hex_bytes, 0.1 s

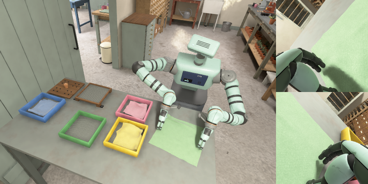R 193 838 685, 0 100 -1, -49 -1 -87, 48, tips 13 9 105, 18 70 106, 3 69 105. L 417 837 558, 0 100 -1, 48 1 87, 48, tips 13 -9 104, 18 -70 105, 3 -69 105. Base. Camera 858, 3 63 77, 100 -4 0

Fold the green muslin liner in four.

7FC80B8198008008006708008008008008008008008008007FF80181980080080067B800800800800800800800800800800800800
